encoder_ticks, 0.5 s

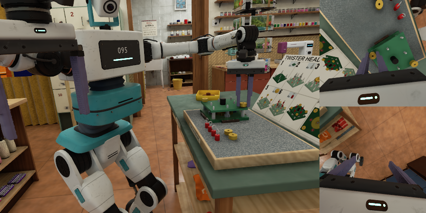R joints -3 109 24 117 -64 99 -147, 330 -386 218, 0 0 -100, 0 -100 0, 128. L joints 92 45 -85 86 -89 96 -34, 521 263 101, 0 0 -100, -97 -25 0, 26. Torso joints 271. Base. Camera 707 -564 333, -56 78 -28, 82 57 -6
2015,3284,2319,3375,1322,3175,378,128,3095,2557,1081,3026,1034,3146,1663,26,271,0,0,2048

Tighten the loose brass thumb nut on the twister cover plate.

2015,3283,2318,3376,1320,3174,378,128,3088,2557,1088,3026,1030,3147,884,0,272,0,0,2048
